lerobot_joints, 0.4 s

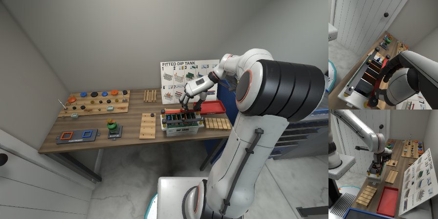R joints 16 18 99 7 99 -153, 532 2 155, -2 6 -100, -10 99 6, 30, tips 23 41 177, 33 92 178, 9 92 177, -14 57 94, -31 56 85. Torso joints 496. Base. Camera 20 157 710, 66 0 -75, 1 -100 0
{"j1.pos": 15.9, "j2.pos": 18.0, "j3.pos": 99.2, "j4.pos": 6.9, "j5.pos": 99.3, "j6.pos": -153.4, "grip.pos": 22, "thumb_x.pos": 22.9, "thumb_y.pos": 41.2, "thumb_z.pos": 176.8, "index_x.pos": 33.3, "index_y.pos": 92.0, "index_z.pos": 178.2, "middle_x.pos": 9.3, "middle_y.pos": 92.2, "middle_z.pos": 177.4, "ring_x.pos": -14.1, "ring_y.pos": 57.1, "ring_z.pos": 94.0, "little_x.pos": -30.6, "little_y.pos": 55.5, "little_z.pos": 84.7, "t1.pos": 495.8, "forward.pos": 0.0, "left.pos": 0.0, "turn_left.pos": 0.0}

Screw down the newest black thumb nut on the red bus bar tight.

{"j1.pos": 18.7, "j2.pos": 20.9, "j3.pos": 95.1, "j4.pos": 4.7, "j5.pos": 102.5, "j6.pos": -156.3, "grip.pos": 22, "thumb_x.pos": 21.1, "thumb_y.pos": 40.5, "thumb_z.pos": 176.8, "index_x.pos": 33.3, "index_y.pos": 91.7, "index_z.pos": 178.2, "middle_x.pos": 9.3, "middle_y.pos": 92.2, "middle_z.pos": 177.5, "ring_x.pos": -14.1, "ring_y.pos": 56.8, "ring_z.pos": 93.6, "little_x.pos": -30.3, "little_y.pos": 55.5, "little_z.pos": 84.7, "t1.pos": 495.8, "forward.pos": 0.2, "left.pos": -0.1, "turn_left.pos": 0.0}
